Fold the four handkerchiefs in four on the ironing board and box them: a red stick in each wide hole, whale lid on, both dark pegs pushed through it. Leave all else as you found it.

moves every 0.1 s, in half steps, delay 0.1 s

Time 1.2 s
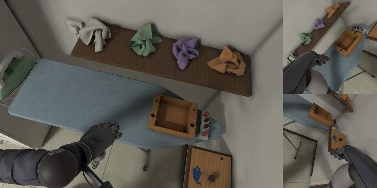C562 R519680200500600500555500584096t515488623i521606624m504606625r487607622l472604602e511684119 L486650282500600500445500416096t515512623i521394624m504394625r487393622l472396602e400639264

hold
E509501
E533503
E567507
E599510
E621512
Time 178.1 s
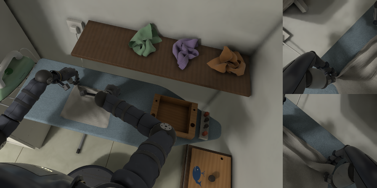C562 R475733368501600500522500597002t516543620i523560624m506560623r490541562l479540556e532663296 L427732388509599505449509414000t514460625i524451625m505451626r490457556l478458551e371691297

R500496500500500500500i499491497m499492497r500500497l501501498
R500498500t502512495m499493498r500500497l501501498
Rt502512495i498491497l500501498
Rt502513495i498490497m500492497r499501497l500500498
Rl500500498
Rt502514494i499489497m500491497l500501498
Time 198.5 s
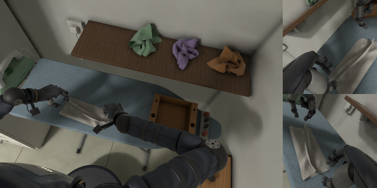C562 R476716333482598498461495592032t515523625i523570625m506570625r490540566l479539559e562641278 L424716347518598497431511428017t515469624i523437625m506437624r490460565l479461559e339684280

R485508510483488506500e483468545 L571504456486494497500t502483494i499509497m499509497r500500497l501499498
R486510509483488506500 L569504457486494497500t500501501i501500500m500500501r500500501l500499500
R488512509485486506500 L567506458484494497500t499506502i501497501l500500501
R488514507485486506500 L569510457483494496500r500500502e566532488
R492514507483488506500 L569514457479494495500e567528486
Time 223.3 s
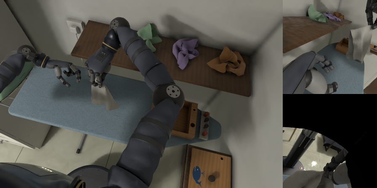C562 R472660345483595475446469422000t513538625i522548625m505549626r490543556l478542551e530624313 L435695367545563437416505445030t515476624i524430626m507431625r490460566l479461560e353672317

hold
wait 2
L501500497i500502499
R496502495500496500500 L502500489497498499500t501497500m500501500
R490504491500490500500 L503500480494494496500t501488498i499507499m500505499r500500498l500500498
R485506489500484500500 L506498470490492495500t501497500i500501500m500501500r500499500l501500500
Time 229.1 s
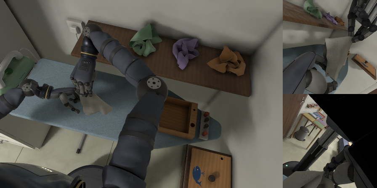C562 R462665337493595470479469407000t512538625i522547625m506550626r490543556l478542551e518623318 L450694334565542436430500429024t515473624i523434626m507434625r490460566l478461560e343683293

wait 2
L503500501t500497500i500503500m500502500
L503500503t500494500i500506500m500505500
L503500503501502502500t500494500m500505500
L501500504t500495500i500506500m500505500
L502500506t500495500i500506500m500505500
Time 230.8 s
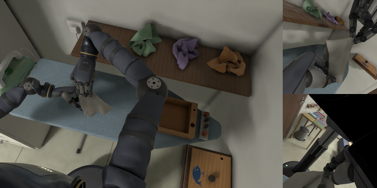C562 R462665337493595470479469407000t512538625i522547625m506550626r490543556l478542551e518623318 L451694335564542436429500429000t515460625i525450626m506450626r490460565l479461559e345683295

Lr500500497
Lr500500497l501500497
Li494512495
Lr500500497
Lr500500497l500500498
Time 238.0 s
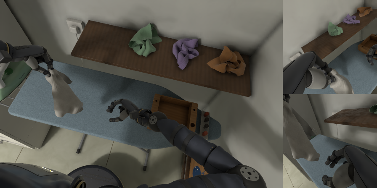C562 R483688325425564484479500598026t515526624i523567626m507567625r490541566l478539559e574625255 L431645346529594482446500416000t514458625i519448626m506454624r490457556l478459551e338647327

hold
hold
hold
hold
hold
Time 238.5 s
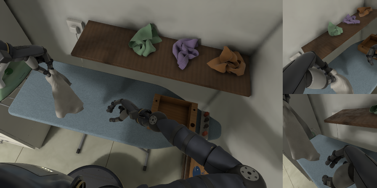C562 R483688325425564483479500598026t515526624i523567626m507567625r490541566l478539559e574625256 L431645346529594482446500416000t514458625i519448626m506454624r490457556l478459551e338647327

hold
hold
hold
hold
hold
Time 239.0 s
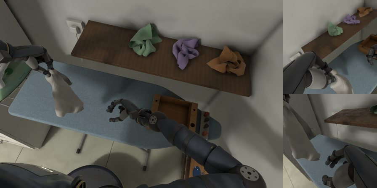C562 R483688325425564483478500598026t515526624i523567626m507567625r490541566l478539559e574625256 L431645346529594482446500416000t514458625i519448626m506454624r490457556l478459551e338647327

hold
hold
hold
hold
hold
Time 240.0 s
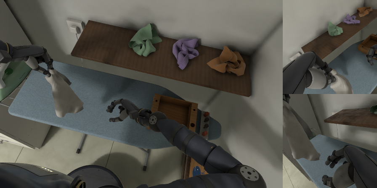C562 R483688325425564483478500598026t515526624i523567626m507567625r490541566l478539559e574625256 L431645346529594482446500416000t514458625i519448626m506454624r490457556l478459551e338647327

hold
hold
hold
hold
hold
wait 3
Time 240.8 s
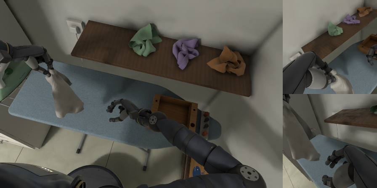C562 R483688325425564483479500598026t515526624i523567626m507567625r490541566l478539559e574625256 L431645346529594482446500416000t514458625i519448626m506454624r490457556l478459551e338647327

hold
hold
hold
R498500501 L500500500500506500500
R496500501499502503500 L500500500500512500500
R494500502499504503500 L499500503500518500500
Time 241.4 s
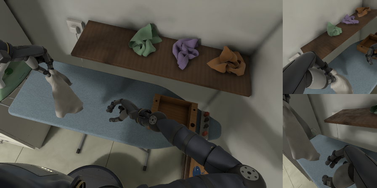C562 R483688325425564484479500598026t515526624i523567626m507567625r490541566l478539559e573625256 L431645346528594480443500418000t514458625i519448626m506454624r490457556l478459551e338647326

R493502503501504502500 L499500503500522500500
R491502505501504502500 L498500501500526500500
R491502505499506503500 L498500501500528500500
R493502505499506503500 L499500503500528500500
R493502505501506502500 L501498502500528500500
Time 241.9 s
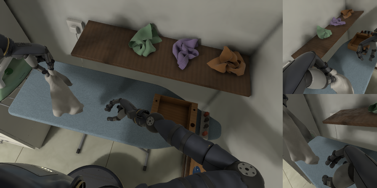C562 R481688326422562487484500599026t515526624i523567626m507567625r490541566l478539559e573625258 L430645347522594474425500434000t514458625i519448626m506454624r490457556l478459551e339648326

R493502505501506502500 L500498500502528499500
R491502505500506504500 L500500500500528500500
R491502505500506504500 L500500500500528500500
R493502505499506503500 L499500503500528500500
R493502505501506502500 L499500503500528500500
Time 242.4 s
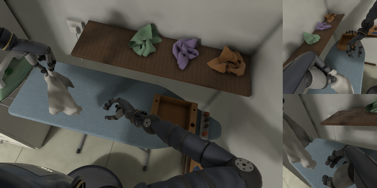C562 R478689328420559491489500599026t515526624i523567626m507567625r490541566l478539559e572625261 L430645347515594470410500456000t514459625i519448626m506454624r490457556l478459551e342648328

R491502505501506502500 L500500500500526500500
R491502503499504503500 L500500500500526500500
R493502503499504503500 L500500500500528500500
R493502505500506504500 L500500500500528500500
R491502505501506504500 L501500502500528500500
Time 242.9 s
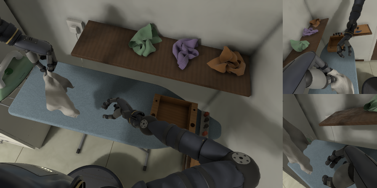C562 R476689329418557495494500600026t515526624i523567626m507567625r490541566l478539559e572625264 L429645347507594467402500481000t514459625i519448626m506454624r490457556l478459551e346648331

R491502503501506502500 L501500502500528500500
R493502503499506503500 L500500500500528500500
R493502505499506503500 L498500501500528500500
R491502505501506502500 L498500501501528502500
R491502505501506502500 L502498499501528502500e514482514
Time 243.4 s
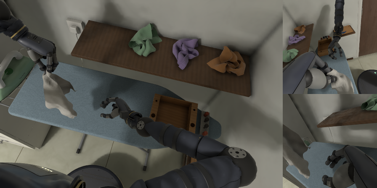C562 R474689331417555500500500600026t515526624i523567626m507567625r490541566l478539559e570624267 L429645347497594466400500508000t514458625i519448626m506454624r490457556l478459551e353647335

R493504505499506503500 L502500499500526500500e505472513
R493502505500504504500 L500500500500524500500e500470511
R493500503501504502500 L498500501500520500500e499474509
R496500501 L498498501500516500500
R496500501501502502500 L499500498500512500500
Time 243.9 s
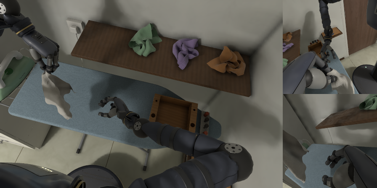C562 R472690332416554503504500600026t515526624i523567626m507567625r490541566l478539559e569625270 L429645347490594468404500528000t514458625i519448626m506454624r490457556l478459551e354640338

L500500500
hold
hold
hold
hold
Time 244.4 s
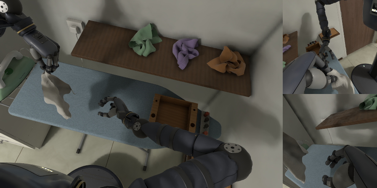C562 R472690332415553504505500600026t515526624i523567626m507567625r490541566l478539559e569626269 L429645348489594468405500531000t514458625i519448626m506454624r490457556l478459551e354640338

hold
hold
hold
hold
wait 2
R493494505500502500500
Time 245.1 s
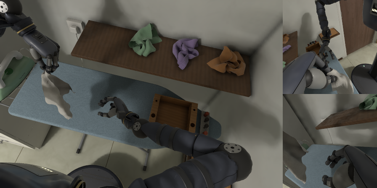C562 R472690332415553504505500600026t515526624i523567626m507567625r490541566l478539559e569626269 L429645348489594468405500531000t514458625i519448626m506454624r490457556l478459551e354640338

R486486509501506502500
R478480515501508504500
R472478517500508504500
R467476521500510504500
R463478522502514506500
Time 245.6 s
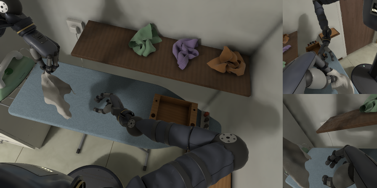C562 R466685337414550510512500599026t515526624i523567626m507567625r490541566l478539559e566622278 L429645348489594468405500531000t514458625i519448626m506454624r490457556l478459551e354640338

R462482523502514506500
R462486523500514506500
R460488524500514506500
R458492524502516506500
R458496524502514506500
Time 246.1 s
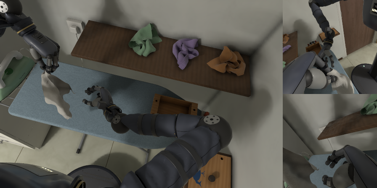C562 R455681344414545523525500597026t515526624i523567626m507567625r490541566l478539559e557624291 L429645348489594468405500531000t514458625i519448626m506454624r490457556l478459551e354640338

R458500524502512506500
R457508522
R457514516
R463518510
R470518507
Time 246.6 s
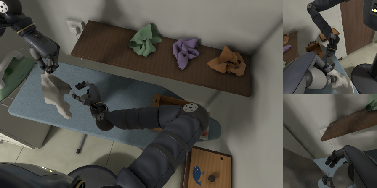C562 R444683349414543528530500595026t515526624i523567626m507567625r490541566l478539559e547630301 L429645348489594468405500531000t514458625i519448626m506454624r490457556l478459551e354640338

R478516504
R484510504
hold
R497502499
hold
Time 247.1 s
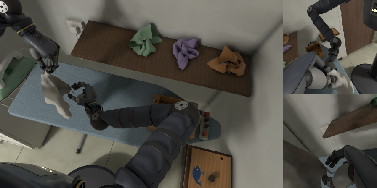C562 R440686350414543528530500595026t515526624i523567626m507567625r490541566l478539559e544633303 L429645348489594468405500531000t514458625i519448626m506454624r490457556l478459551e354640338

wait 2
Rt500505500i500494500m500495500
hold
Ri500494500m500495500
Rt500504500i500494500m500495500
Rt500504500i500494500m500495500
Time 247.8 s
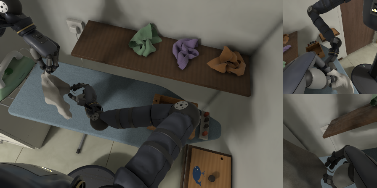C562 R440686350414543528530500595015t515531624i524560626m507562625r490541566l478539559e544633303 L429645348489594468405500530000t514458625i519448626m506454624r490457556l478459551e354640338

Rt500504500i500494500m500495500
Rt500504500i500493500m500495500
Rt500504500i500493499m500495500
Rt500504500i500493498m500494500
Rt500504500i500495498m500494500
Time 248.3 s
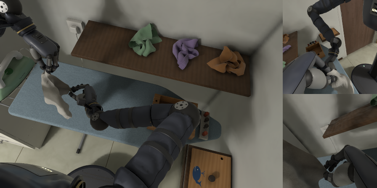C562 R440686350414543528530500595000t515537624i524550626m507554626r490541566l478539559e544633303 L429645348489594468405500530000t514458625i519448626m506454624r490457556l478459551e354640338

Rt500505500m500494500
Rt500506500
Rt500507500
Rt500508498i499499500m499495498
Rt501517494i497494498m498490495r500500498l501500499
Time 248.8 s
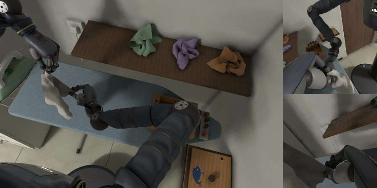C562 R440686350414543528530500595000t515538626i525549625m507551627r490541566l478539559e544633303 L429645348489594468405500531000t514458625i519448626m506454624r490457556l478459551e354640338

Rt502525489i496489496m498486492r500500497l501500497
Rt503527488i496489495m498485491
Rr500500497
Rr500500497l501500498
Rl501501498
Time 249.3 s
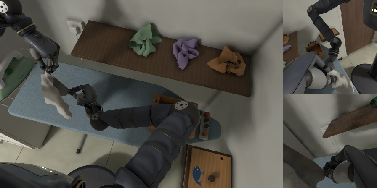C562 R440686350414543528530500595000t515541625i523549625m507549627r490541562l479539556e544633303 L429645348489594468405500531000t514458625i519448626m506454624r490457556l478459551e354640338

Rr500500497l500501498
Ri497488495l500500498
Rr500501497l500500498
Rl500501498
Ri496489495l500501498
Rr499501498
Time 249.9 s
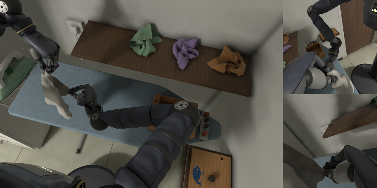C562 R440686350414543528530500595000t516541625i525548625m507549627r490541557l479541552e544633303 L429645348489594468405500530000t514458625i519448626m506454624r490457556l478459551e354640338

Rl500501499
Rr499501499
Rr500501499
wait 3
Re495486508
Re485470518
Re477458525
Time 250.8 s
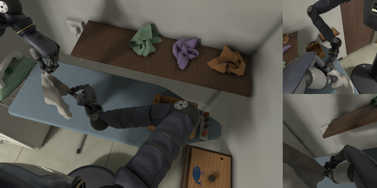C562 R440686350414543528530500595000t516541625i525548625m507549627r490543556l478542551e542630305 L429645348489594468405500530000t514458625i519448626m506454624r490457556l478459551e354640338

Re471448530
R504500499500498500500e477448524 L499500498500498500500
R513498495499492498500e494460507 L499502498500492500500
R522496492499484496500e515468490 L500506500502486499500
R531496486498478494500e537468478 L500508500504482499500
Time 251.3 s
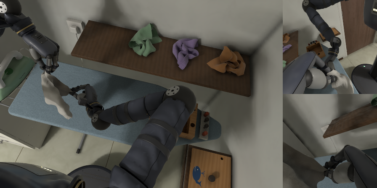C562 R442686349413543524526500596000t516541625i525548625m507549627r490543556l478542551e539618308 L429645348491594468404500526000t514458625i519448626m506454624r490457556l478459551e353641337

R537492486500474494500e545472466 L502510499504478499500
R540490487500470494500e549476460 L501512502504474500500e471504485
R538490488500470494500 L499512503504472500500
R535488491499468492500 L499512503504472500500
R533490492498468490500 L499516503504472499500
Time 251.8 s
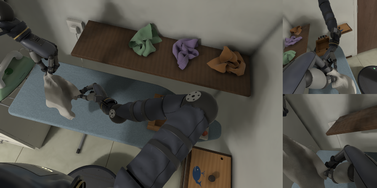C562 R451684345413549501501500600000t516541625i525548625m507549627r490543556l478542551e552613297 L429648348498595470400499504000t515458625i519448626m506454624r490457556l478459551e345642333

R531488497500472489500 L500514504506472498500
R532488499503476484500 L500514506504472500500
R532484501506480476500 L502512506504474500500
R529480502507484474500 L500514506504474500500
R523476504507484474500 L496516508504472500500
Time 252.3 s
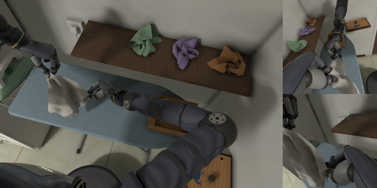C562 R461680344424562483478499597000t516541625i525548625m507549627r490543556l478542551e561614287 L430652350505597475402500478000t516459625i519448626m506455624r490457556l478459551e339644329

R522478507507484474500 L496516512505472502500
R521478509509484473500 L497516514505472502500
R518476513508486471500 L499516515505472502500
R514478514507494472500e480450516 L498516518505472502500
R508482516505502473500e481450513 L497516520505472502500
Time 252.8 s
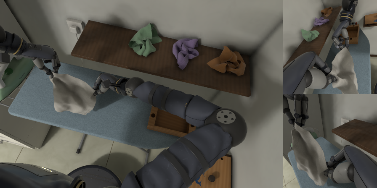C562 R467675346445581479465500594000t516541625i525548625m507549627r490543556l478542551e559604288 L429657354510598481412500453000t516459625i519448626m506455624r490457556l478459551e335644326

R506484515507508472500e483454511 L495518521505472502500
R506482517507512472500e483464511 L495518521505474502500
R510482520507514472500 L498518522506474504500
R508482521508514471500 L498518524504472505500
R506484521509514473500 L497520527504472505500
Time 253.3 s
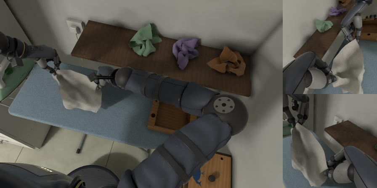C562 R470671351466594489474502597000t516541625i526549625m507549626r490543556l478542551e554594291 L428662360510599489427500432000t517459625i518448626m506456623r490457556l478459551e335645325

R504484522507514474500 L495520527504474505500
R503486520506512476500 L496518525503476503500
R503490518506510481500 L497514520503480503500
R500494513503508486500 L497510516503486501500
R501496508503506490500 L500508511503492501500
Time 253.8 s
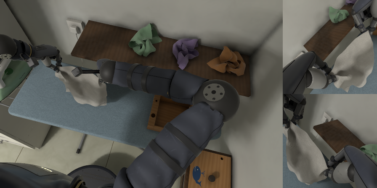C562 R472668357486599497486501599000t516541625i526549625m507549626r490543556l478542551e547589296 L427667367509599494444500417000t517459625i518448626m506456623r490457556l478459551e337647326

L501504504501496502500
R500498500
hold
hold
hold
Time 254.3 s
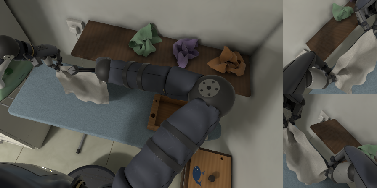C562 R472667358489599499488500599000t516541625i526549625m507549626r490543556l478542551e546588297 L427667368509599494446500416000t517459625i518448626m506456623r490457556l478459551e338648326

hold
hold
hold
hold
hold
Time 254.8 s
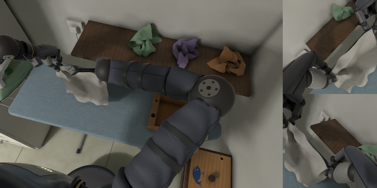C562 R472667358489599499488500599000t516541625i526549625m507549626r490543556l478542551e546588297 L427667368509599494446500416000t517459625i518448626m506456623r490457556l478459551e338648326

hold
hold
hold
hold
hold
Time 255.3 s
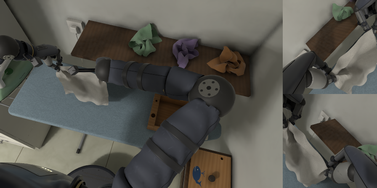C562 R472667358489599499488500599000t516541625i526549625m507549626r490543556l478542551e546588297 L427667368509599494446500416000t517459625i518448626m506456623r490457556l478459551e338648326

hold
hold
hold
hold
hold
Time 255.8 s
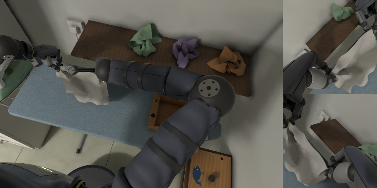C562 R472667358489599499488500599000t516541625i526549625m507549626r490543556l478542551e546588297 L427667368509599494446500416000t517459625i518448626m506456623r490457556l478459551e338648326

hold
hold
hold
hold
hold
hold
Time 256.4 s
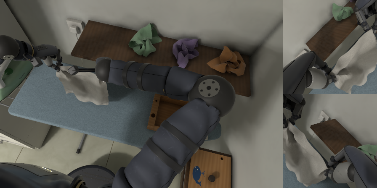C562 R472667358489599499488500599000t516541625i526549625m507549626r490543556l478542551e546588297 L427667368509599494446500416000t517459625i518448626m506456623r490457556l478459551e338648326

hold
hold
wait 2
Re515534501
Re528566500
R502502499e526578501 L500500500
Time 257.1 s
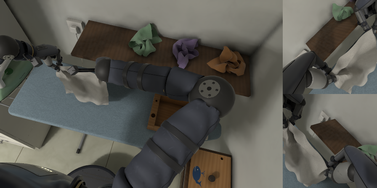C562 R472667358489599499488500599000t516541625i526549625m507549626r490543556l478542551e549595297 L427667368509599494446500416000t517459625i518448626m506456623r490457556l478459551e338648326

Re523574498
Re518574497
R497500499e509576501
Re506572500
Re503572497
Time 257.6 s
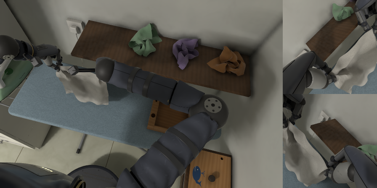C562 R472667358489599498488500599000t516541625i526549625m507549626r490543556l478542551e553615297 L427667368509599494446500416000t517459625i518448626m506456623r490457556l478459551e337647326

Re499576496
Re494574496
Re488574496
Re482570498
Re485548499
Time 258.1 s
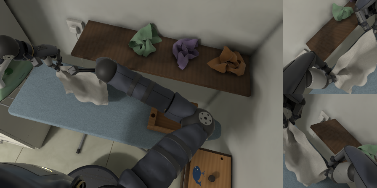C562 R472667358489599498488500599000t516541625i526549625m507549626r490543556l478542551e551635296 L427667368509599494446500416000t517459625i518448626m506456623r490457556l478459551e337647326

hold
hold
hold
hold
R503504501 L497506503495498493500
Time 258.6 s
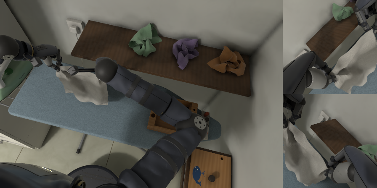C562 R472667358489599498488500599000t516541625i526549625m507549626r490543556l478542551e550638296 L427667368509599494446500416000t517459625i518448626m506456623r490457556l478459551e337647326

R504510505 L495514508492496484500
R505518509499502498500 L492520512487494477500
R503520509 L490524514486494473500
R503520509500502500500 L490526514485492471500
R505520509 L490526514483492472500
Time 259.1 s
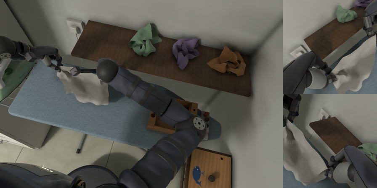C562 R473672360490599498489501599000t516541625i526549625m507549626r490543556l478542551e550640295 L426673371530594484451501413000t517459625i518448626m506456623r490457556l478459551e332651319

R507516506502502499500 L493520511487494477500
R504512505 L495514508492496484500
R503506501500502500500 L497508503
hold
R500498500
